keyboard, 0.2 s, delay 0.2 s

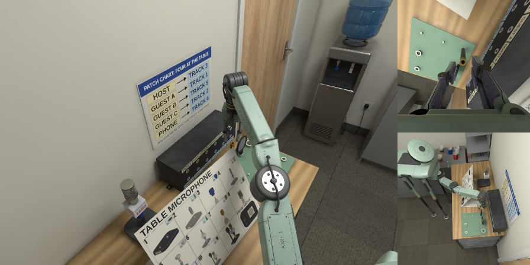R 103 628 721, -1 100 0, -96 -1 27, 34. Base. Camera 828, -4 64 77, 100 6 0

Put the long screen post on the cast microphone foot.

-
